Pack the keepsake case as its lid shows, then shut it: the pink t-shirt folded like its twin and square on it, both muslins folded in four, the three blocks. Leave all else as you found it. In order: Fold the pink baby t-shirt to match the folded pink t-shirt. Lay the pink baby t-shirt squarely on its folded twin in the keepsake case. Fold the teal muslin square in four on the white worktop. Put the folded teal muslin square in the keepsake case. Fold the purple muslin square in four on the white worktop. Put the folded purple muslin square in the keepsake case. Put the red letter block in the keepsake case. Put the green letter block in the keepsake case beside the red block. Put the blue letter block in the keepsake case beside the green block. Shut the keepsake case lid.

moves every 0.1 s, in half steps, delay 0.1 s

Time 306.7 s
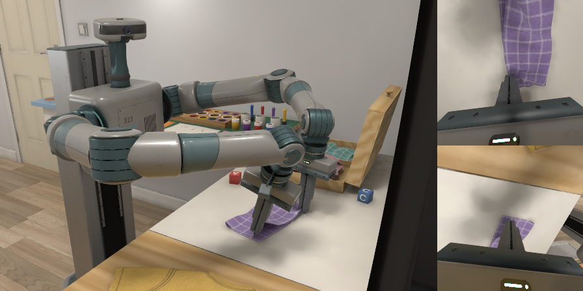C520 R522631459484594531418470548002e449564420 L559637491493600505425492566002e553561573

R496486505499510492500 L494468511491498506500
R495484506499510492500 L495468514492500507500e505488526
R494484508499512492500 L492470517493500510500
R493482510499512492500 L490468523494500511500
R492480511499512492500 L488468529493500512500
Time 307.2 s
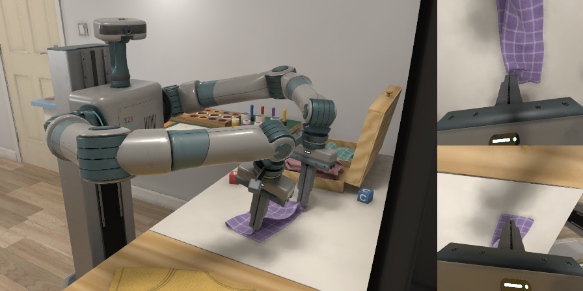C520 R522628460492595531420475555002e444562417 L558631494488599499425492566002e555559580

R490478513499512492500 L486468532493502512500
R489476514499512492500 L486470535493502512500
R488476516499512492500 L482470537496500512500
R487476518499512492500 L481470536496500512500
R484476518496508492500 L478472533496500509500
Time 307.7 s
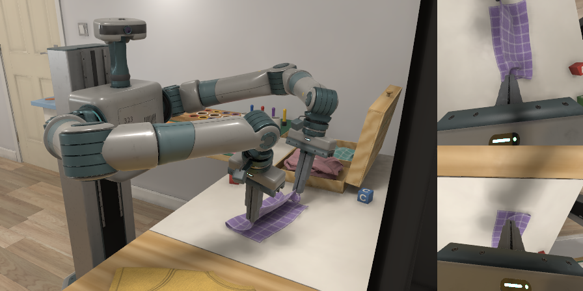C520 R520624463501595530424481562002e438559414 L555624501479598494427488567002e557558590

R482474521495506494500 L476474532495500504500
R476474525496502495500 L473472532
R472474527496502495500 L470472533496500499500
R467474528496500495500 L470472533496500499500
R464474531494500495500 L468474533494500498500
